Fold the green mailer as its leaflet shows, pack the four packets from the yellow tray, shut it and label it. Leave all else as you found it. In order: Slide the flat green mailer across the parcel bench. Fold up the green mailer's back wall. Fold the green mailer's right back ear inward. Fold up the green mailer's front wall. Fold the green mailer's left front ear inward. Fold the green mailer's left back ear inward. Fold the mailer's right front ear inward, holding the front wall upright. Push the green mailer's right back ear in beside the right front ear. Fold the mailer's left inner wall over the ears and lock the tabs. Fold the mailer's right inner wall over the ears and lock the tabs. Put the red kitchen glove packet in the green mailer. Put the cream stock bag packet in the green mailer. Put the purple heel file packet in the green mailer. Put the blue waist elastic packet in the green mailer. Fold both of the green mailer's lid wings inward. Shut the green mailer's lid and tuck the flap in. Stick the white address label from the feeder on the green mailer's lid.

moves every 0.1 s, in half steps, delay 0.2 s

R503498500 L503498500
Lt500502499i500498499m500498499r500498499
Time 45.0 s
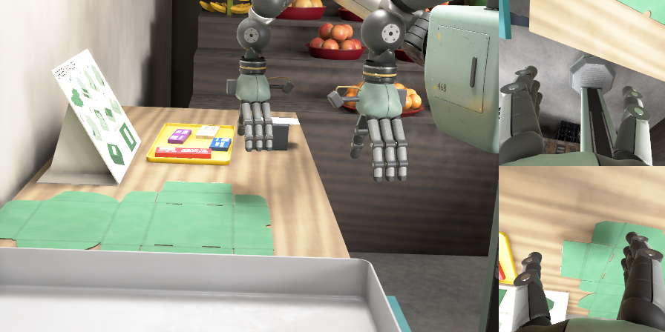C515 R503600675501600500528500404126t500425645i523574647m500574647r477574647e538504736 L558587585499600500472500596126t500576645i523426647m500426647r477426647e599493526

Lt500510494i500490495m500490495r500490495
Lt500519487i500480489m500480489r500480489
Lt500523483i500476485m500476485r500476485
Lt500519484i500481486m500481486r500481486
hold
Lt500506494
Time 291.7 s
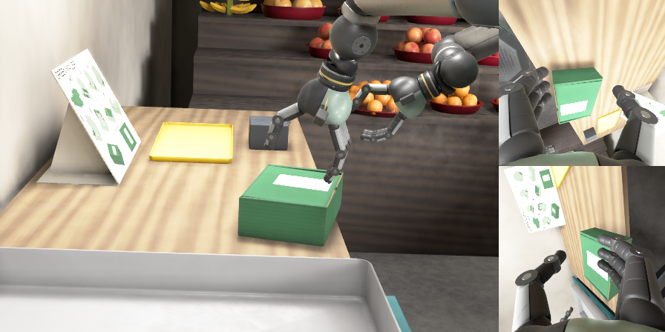C515 R564584661419554520553584487049t500466645i523533647m500533647r477533647e630554737 L525582575471593524408466519100t500559645i523442647m500442646r477442647e575506491

L503498500
hold
hold
hold
hold
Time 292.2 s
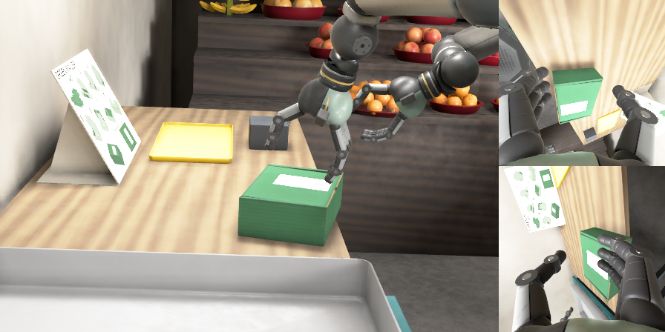C515 R564584661419554520553584487049t500466645i523533647m500533647r477533647e630554737 L525582575471593524408466519100t500559645i523442647m500442646r477442647e576506491

hold
hold
hold
hold
hold
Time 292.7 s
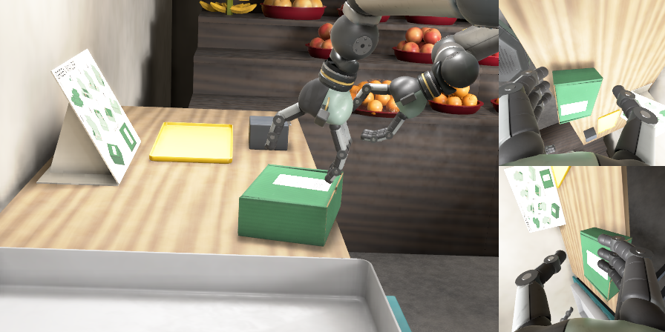C515 R564584661418554520553584487049t500466645i523533647m500533647r477533647e630554737 L525582575471593524408466519100t500559645i523442647m500442646r477442647e576506491

done
